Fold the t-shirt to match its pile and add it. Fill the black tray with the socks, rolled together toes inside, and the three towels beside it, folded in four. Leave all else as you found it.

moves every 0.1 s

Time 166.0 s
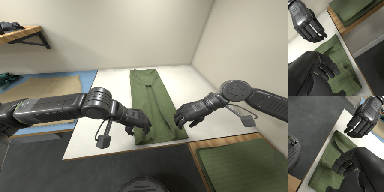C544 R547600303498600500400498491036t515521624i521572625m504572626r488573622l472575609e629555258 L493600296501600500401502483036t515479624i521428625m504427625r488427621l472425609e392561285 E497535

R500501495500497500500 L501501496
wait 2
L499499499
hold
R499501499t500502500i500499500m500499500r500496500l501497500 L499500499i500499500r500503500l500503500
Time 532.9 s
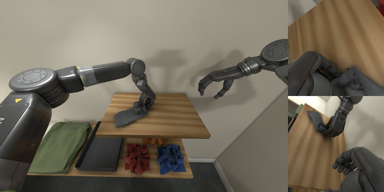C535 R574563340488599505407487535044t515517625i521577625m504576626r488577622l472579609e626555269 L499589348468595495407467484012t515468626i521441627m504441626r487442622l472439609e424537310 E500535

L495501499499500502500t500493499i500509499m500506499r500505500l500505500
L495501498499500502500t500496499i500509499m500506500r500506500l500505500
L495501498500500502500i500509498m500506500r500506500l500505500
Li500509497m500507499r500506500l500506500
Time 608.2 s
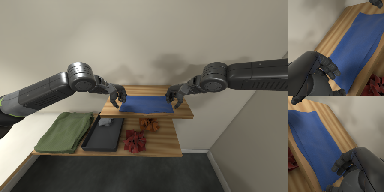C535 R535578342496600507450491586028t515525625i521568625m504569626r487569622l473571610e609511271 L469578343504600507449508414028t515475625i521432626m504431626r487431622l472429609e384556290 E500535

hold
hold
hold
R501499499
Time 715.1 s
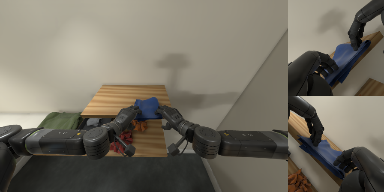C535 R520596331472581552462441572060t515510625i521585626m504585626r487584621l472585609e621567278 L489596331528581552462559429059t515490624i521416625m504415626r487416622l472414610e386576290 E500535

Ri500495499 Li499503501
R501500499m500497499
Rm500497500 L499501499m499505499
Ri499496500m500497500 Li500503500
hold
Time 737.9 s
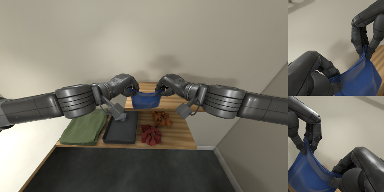C535 R514558336465577554458436565000t515539626i520555627m503553627r487547622l472549609e619545279 L488558337535577553457564436001t515460625i521443626m504446626r487452622l472451609e383552290 E500535

R474529498499499499500 L474529498
R471532498499498499500 L471533499499502500500
R471532499499498499500e478516526 L472533498499502500500
R472533499e475517526 L472533498
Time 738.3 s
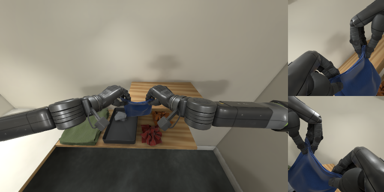C535 R503571336465578551456438565000t515539626i520555627m503553627r487547622l472549609e612551289 L478571336536578551455562436001t515460625i521444626m504446626r487452622l472451609e374559278 E500535

R472533498500499500500e473520525 L473533498499501501500
R473532498 L472532498500501500500
R472532498501500501500 L471532498501501499500
R471532498502500501500 L470532498502500499500
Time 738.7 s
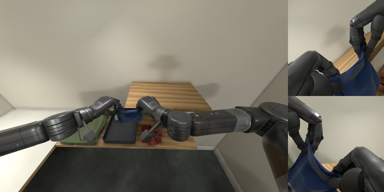C535 R492585336464578552456437564000t515539626i520555627m503553627r487547622l472549609e601560299 L466585336537578551455563437001t515460625i521444626m504446626r487452622l472451609e367564264 E500535

R471532498502500501500 L470532498502500499500
R472532498502500501500e470527513 L471531499
R472533498502500501500 L472532499501500499500
R474533498502500501500 L473533499502500499500
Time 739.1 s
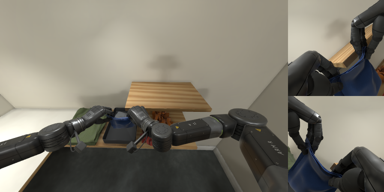C535 R480598336463576554457435562000t515539626i520555627m503553627r487547622l472549609e589572305 L454598336538576553456565438001t515460625i521444626m504446626r487452622l472451609e363566251 E500535

R476533498502500502500 L475533498502500499500
R479532498e477527501 L478532498502500499500t502480492
R482530499502500502500e480522500 L481530499
R485528500503500502500 L484529500502500499500
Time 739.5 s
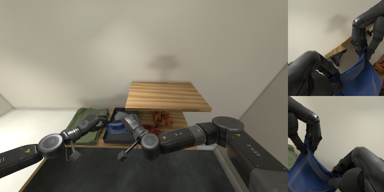C535 R471611336462574556458432561000t515539626i520555627m503553627r487547622l472549609e580583305 L445611336539574555457567440001t515460625i521444626m504446626r487452622l472451609e363569244 E500535

R487528501503500502500 L486527502503500498500e502514493
R488528502503500502500 L487528502504500497500
R489527503504500503500 L488527503504500497500
R490527504504500503500 L490528503504500497500
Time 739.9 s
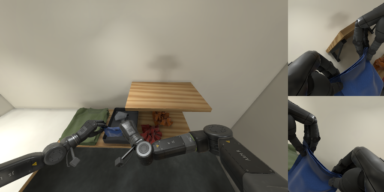C535 R466622337459570559460428557000t515539626i520555627m503553627r487547622l472549609e575593303 L440622338542570558460572443001t515460625i521443626m504446626r487452622l472451609e364575242 E500535

R492524504504500503500e489517493 L492524503503500498500
R494519503 L495518502503500499500
R497511501502500501500 L497510501
hold
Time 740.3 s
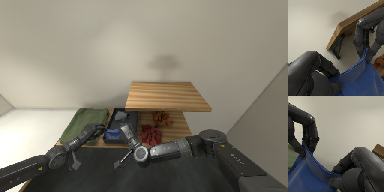C535 R464629339458567561462426555000t515539626i520555627m503553627r487547622l472549609e571598301 L438629339543567561461574445001t515460625i521444626m504446626r487452622l472451609e365579243 E500535

L501499500500500500500
hold
L501499499
L501499499
hold
R502499500
L502498500
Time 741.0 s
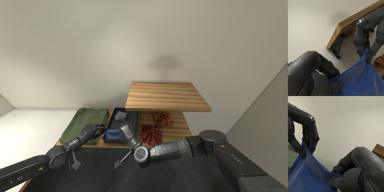C535 R464629339458567562462426555000t515539626i520555627m503553627r487547622l472549609e571598301 L438629339543567561461574445001t515460625i521443626m504446626r487452622l472451609e365579243 E500535

hold
L502499499
hold
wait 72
R501500503499500500500 L501499504498500501500
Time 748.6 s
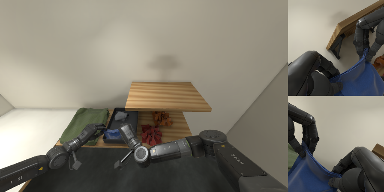C535 R464629339458567562462426555000t515539626i520555626m503553627r487547622l472549609e571598301 L438629339543567561461574445001t515460625i521444626m504446626r487452622l472451609e365580243 E500535

R501501508 L501500509495500504500
R501502514498500499500 L501500516491500506500
R501503518498500499500 L503501518489501508500
R500503520498500499500e496492505 L503501520488501508500e509524507
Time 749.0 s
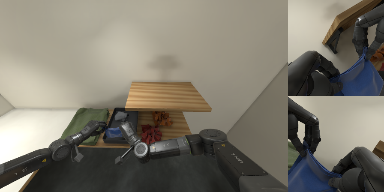C535 R464630344459569560461427557000t515539626i520555626m503553627r487547622l472549609e571597301 L438630344538576553456565438001t515460625i521444626m504446626r487452622l472451609e366582246 E500535

R501504520498500499500 L502502521488500509500e513531507
R501503521498500498500 L499503522488499509500e516531513
R501504521498500498500 L500502524488499509500e517525520
R501503523498500499500 L501503524491500507500
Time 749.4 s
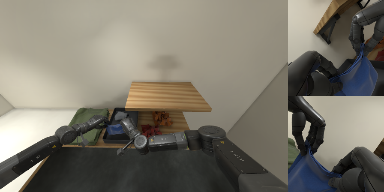C535 R464632351460571558460430558000t515539626i520555626m503553627r487547622l472549609e569594303 L438632352530586541450550430001t515460625i521444626m504446626r487452622l472451609e372594251 E500535

R501504525 L501503526494500505500
R501503528499500500500 L501503528
R501503531e491494504 L501502531498500501500
R501502533500500499500 L501503533499500501500
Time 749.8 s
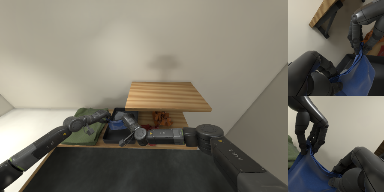C535 R464634363460573556459431560000t515539626i520555626m503553627r487547622l472549609e567593304 L438634364525591533447541426001t515460625i521444626m504446626r487452622l472451609e378598261 E500535

R502502535500500499500 L501502535
R501503535 L501502535500499501500
R502503534499500500500 L501503534499499501500
R501503530e482498502 L501503531
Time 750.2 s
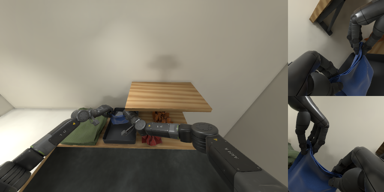C535 R464636378461573556458432560000t515539626i520555626m503553627r487547622l472549609e561592305 L438636378524592532447540425001t515460625i521444626m504446626r487452622l472451609e387601273 E500535

R502503528 L501503528500500501500
R501505522500500499500 L500504523500500502500
R502506516499500499500 L501505516499500502500
R501507508498500499500 L501507508
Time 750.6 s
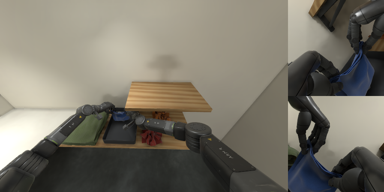C535 R464638387462574555458433561000t515539626i520555626m503553627r487547622l472549609e555593305 L438638387523592531446538425001t515460625i521444626m504446626r488452622l472451609e394601281 E500535

R501508500497500498500 L501509499498500502500
R501513489495500496500 L501513488497500503500
R501516481493501495500 L501517480496499503500
R501518477492500494500 L501519477496500503500
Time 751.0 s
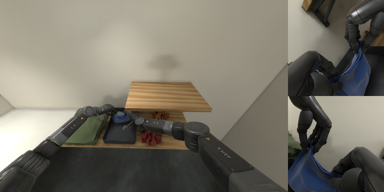C535 R464643386464578551455438565000t515539626i520555626m503553627r487547622l472549609e554592305 L438643386520594528445534424001t515460625i521444626m504446626r488452622l472451609e394602279 E500535

R500518477492500493500 L501518477496500503500
R501518479491499493500e495485506 L501518478496501503500
R500518479491499493500e493484506 L501518478496501503500
R501517480491499493500 L501518479496501503500
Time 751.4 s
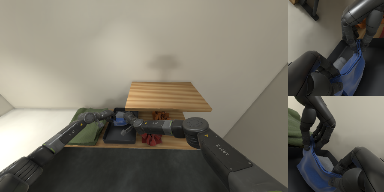C535 R464652376472588539450452572000t515539626i520555626m503553627r487547622l472549609e553587308 L438652376516596522443527422000t515460625i521443626m504446626r488452622l472451609e391604275 E500535

R500517479490499493500 L501518479496500503500
R501516480490500493500 L501517479496501503500
R501516480490500493500 L501516479496501503500
R500516480489499492500e487492502 L500516479496501503500
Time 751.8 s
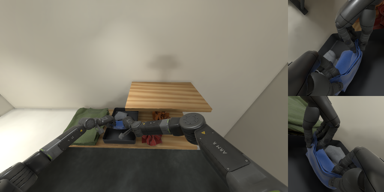C535 R464660368480594527446466577000t515539626i520555626m503553627r487547622l472549609e550582309 L438659368513598516442521421000t515460625i521443626m504446626r488452622l472451609e389605271 E500535

R500515481489499491500e487493501 L500516479495501504500
R501513483490499492500e488495500 L500514481495501504500
R501511485491499493500e491497499 L501511484496501503500
R501507489493499495500e492499499 L501507488497501502500
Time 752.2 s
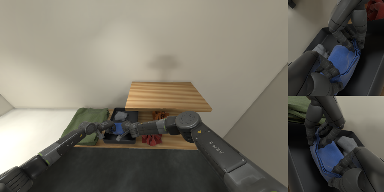C535 R463666361490599513442483580000t515539626i520555627m503553627r487547622l472549609e546581309 L438665361509599510440513421001t515460625i521443626m504446626r488452622l472451609e388606268 E500535

R501505491495499496500e494500499 L500505491498500502500
R502502495497500497500e496500499 L500502495499500502500
hold
hold
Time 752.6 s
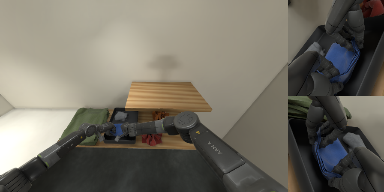C535 R463667358494599508441490580000t515538626i520555627m503552627r487547622l472549609e544581309 L438667358507599508440511421001t516460625i521443626m504446626r488452622l472451609e387606267 E500535

hold
R501501499500500499500 L500501499499500501500
R501503499499500498500e495504498 L500503499498500502500
R500505499498500498500e494506497 L501505499497500503500
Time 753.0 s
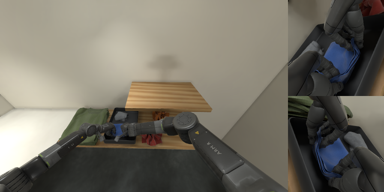C535 R463668358495600507441492580000t515538626i520555627m503552627r487547622l472549609e543581309 L438668358506600507440509421000t516460625i521443626m504446626r488452622l472451609e388606268 E500535

R500505499497500498500e494506497 L501504499497500503500
L501503499
hold
Rm502492496 L501500499500500501500
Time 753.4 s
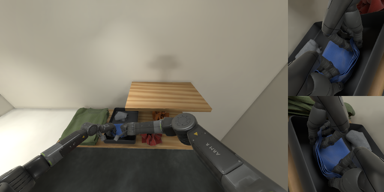C535 R463669358496600504441494580000t515538626i520555626m503552627r487547622l472549609e542583308 L438670358504600504439506421000t516460625i521443626m504446626r488453622l472451609e389606269 E500535

R501501499
hold
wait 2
R502501498t501522491i500488495m500494496r500502500l500502500 L499500499499500501500t501482493i500511496m500505497r500499500l500498500
R503501497500499499500t500509496i501497498m500502498r500508500l499508501e503506498 L499500497t500494497i500503498m500498499r500493500l499492501
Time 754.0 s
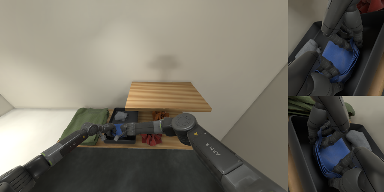C535 R463669358496600504441494580001t516538626i520555626m504553626r487548622l472550609e542583308 L438670358503600504440505420001t516461625i521443626m504446626r488452622l472450609e389606269 E500535

R504502496t500495498i501511500m500510498r499515500l499514501e505508498 L498500497499500501500t499507499i500494499m500490499r500484500l499486501
R504501496t499490499i501512500m500514500r500517500l500515500e505508498 L498500496t499512500i499491500m500488500r500486500l500485500
R503500496499500499500t499487499i500511499m500513500e504506498 L499499497499500501500t498513500i500491500m500489500r500492499
R502498496t499491500i500505499m500506500l501506499e502504499 L500498496499500501500i500494500m500495500r500493500l501494499
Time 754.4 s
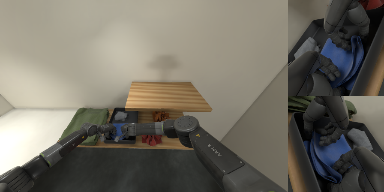C535 R464670356498600503440496580024t515528624i521567625m504567625r487565622l472565609e544585308 L437670356502600502439503420023t515472624i521434625m504434625r488438622l472435610e388606269 E500535

R502498496498500499500t500497500i500501500l501504500e501504499 L500498497499500501500t500503500i500498500r500495500l501496500
R503499497i500499500r500501500e501504498 L499498497499500501500
R502499497499501499500m500499500e501505498 L500498497t500499500i500501500
Re501505498
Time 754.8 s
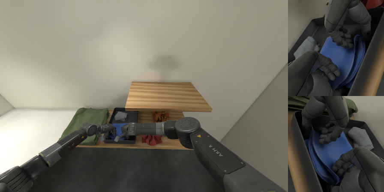C535 R465670355500600502440498580025t515527625i521566625m504567625r487567622l473569610e545587307 L437670356501600501439501420025t515473624i521433625m504433625r487433622l473432610e388605268 E500535

R501496498 L501496498499500500500
R501492499e504503499 L501492499
R501485499e506502499 L501485500
R501479499e508501500 L501479499
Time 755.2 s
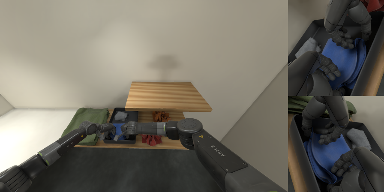C535 R465668355500600502441499580024t515527625i521566625m504566625r487567622l473569610e547588307 L437667355501600500439501420024t515473624i521434625m504433625r487433622l473432610e387605269 E500535

R501472498 L501472498
R501467497 L501467497
R501464495 L501464495
R501466493 L500465493
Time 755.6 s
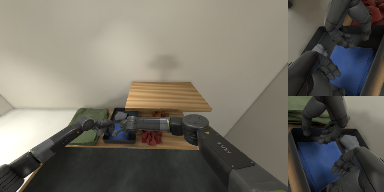C535 R465654354500600502441498580024t515527625i521566625m504566625r487567622l473569610e551584309 L437654354501600501440501420024t515473624i521434625m504433625r487433622l473432610e383600268 E500535

R501477494 L501477494
R501490497499499500500 L501490497
hold
hold
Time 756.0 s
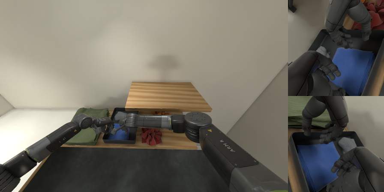C535 R465650353500600501440499580024t515527625i521566625m504566625r487567622l473569610e553581310 L437650354501600500440501420024t515473624i521434625m504433625r487433622l473432610e382598268 E500535

hold
R509497491503501502500t500495500i500506500m500506500r500506500l500506500
R519495482506502504500t500489500i500511500m500511500r500511500l500511500
R531494474509502506500t500484500i500516500m500516500r501512500l500516500
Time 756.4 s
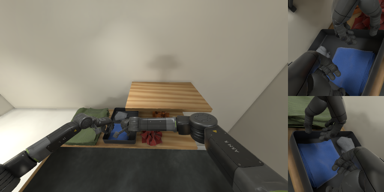C535 R469649349496600506441493581039t515520625i521574625m504574625r487574622l472577610e559582309 L437650353501600500439501420024t515473624i521434625m504433625r487433622l473432610e382598268 E500535

R538494472510502508500t500486500i500514500m500514500r500513500l500514499e552512489
R543496474510502509500r500509500e555514483
R544498479510502508500e552514479
R546500484508503505500l500501500
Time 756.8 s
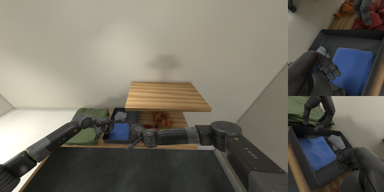C535 R485648341486597521445475580061t515509625i521585625m504585625r487585622l472588609e580588303 L436650354501600500439501420024t515473624i521434625m504433625r487433622l473432610e381598268 E500535

R548502487505503504500r500501500
R549504491504503503500
R550505493504502503500e543501472
R549507495504502502500e540498472
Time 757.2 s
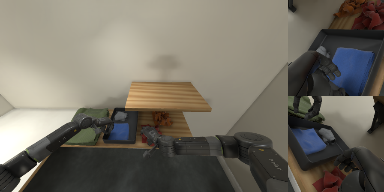C535 R504649338483595528450468580062t515508625i521585625m504585625r487586622l472588609e598590292 L436650354501600500439501420024t515473624i521434625m504433625r487433622l473432610e381598268 E500535

R548509496503502502500e537498470
R546513498502502502500e531500470
R544516499502502501500e527500471
R539519500502502501500e521501475
